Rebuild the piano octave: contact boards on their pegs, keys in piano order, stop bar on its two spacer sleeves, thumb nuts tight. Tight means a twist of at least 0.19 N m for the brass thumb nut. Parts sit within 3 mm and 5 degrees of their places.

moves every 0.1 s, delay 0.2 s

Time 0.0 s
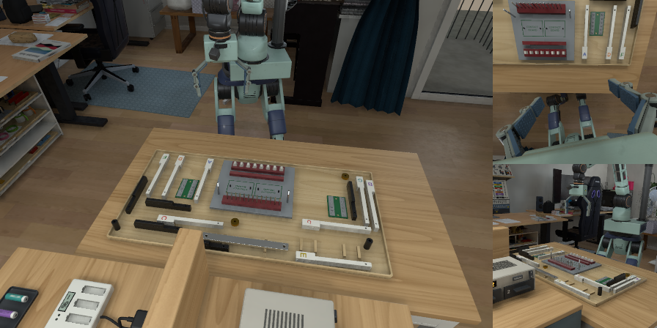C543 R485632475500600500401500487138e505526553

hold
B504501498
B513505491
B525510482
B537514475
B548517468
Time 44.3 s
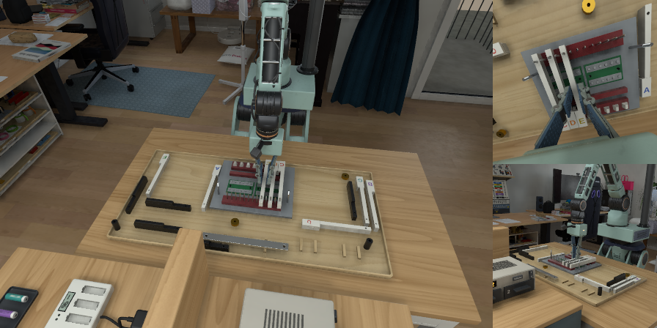C543 R519681428501600500401501515016e523537477

R463486506
R447493508
R439499510
R435500511
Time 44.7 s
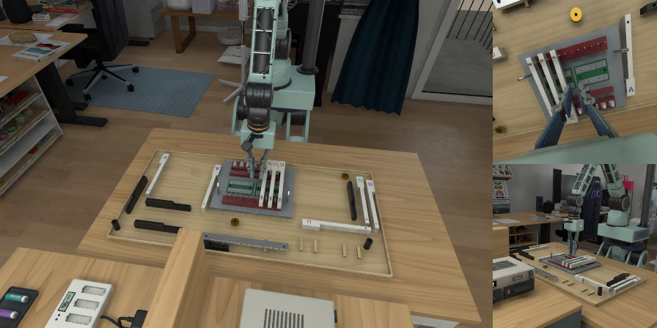C543 R510676429501600500401501515016e519535481

R436500511
R434500511
R434500511
R434500511
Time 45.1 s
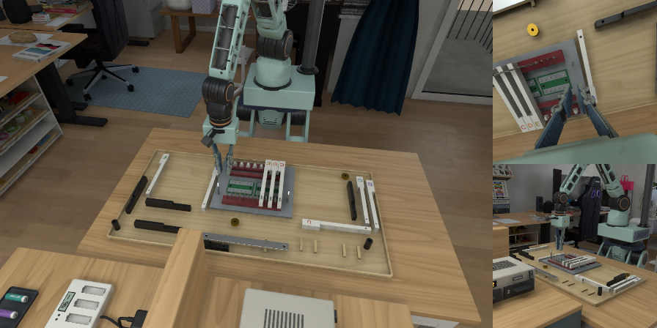C543 R479675433501600500401501515016e502537484

R433500511
R435501510
R439504510
R446511509
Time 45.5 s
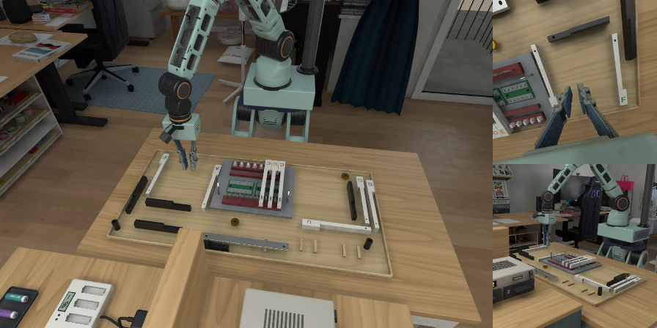C543 R450675438501600500401501515016e488544485

R458516507
R477515504
R490510501
hold
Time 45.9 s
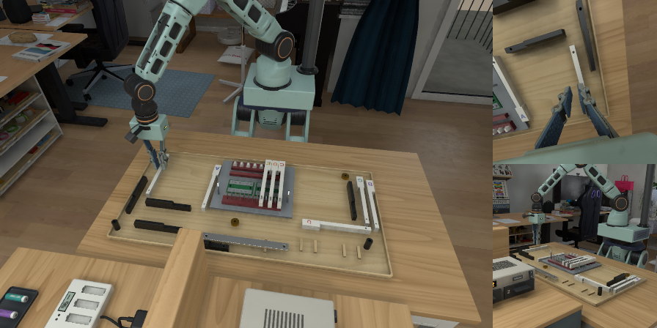C543 R430679441502600500401502515016e478551485

hold
R500500500
R500500500
R500501500500500500508
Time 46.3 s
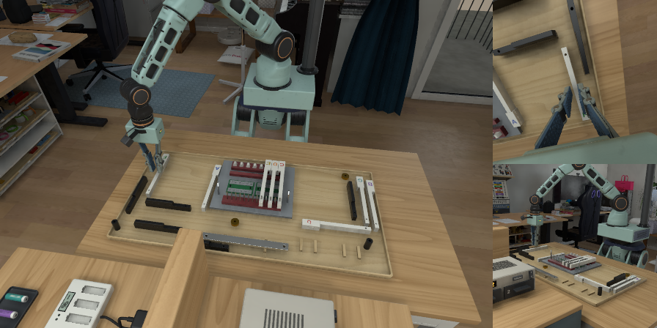C543 R427682441501600500401501515016e476553484

R500504501
R500508501
R500511501
R500510500
